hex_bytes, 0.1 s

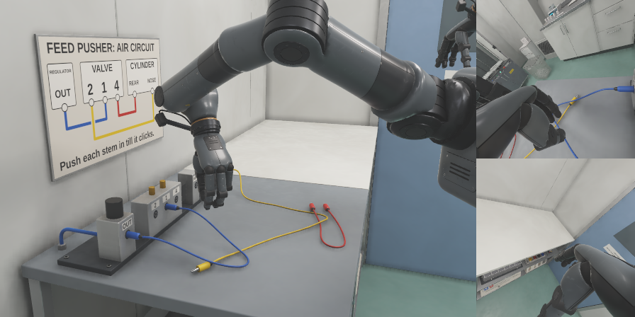R 632 51 1257, 0 100 0, -14 0 99, 96, tips 17 -13 122, 29 106 123, 6 107 125, -18 107 121. L -64 316 838, -5 100 7, -46 -9 88, 21, tips 17 -28 124, 25 -65 125, 6 -66 124, -13 -40 67. Base. Camera 430, 0 26 97, 100 0 0

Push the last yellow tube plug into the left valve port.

8008008008008008000008008008008008008008008008008008008007F274A8758368096B3C78800800800800800800800800800800800800800800800
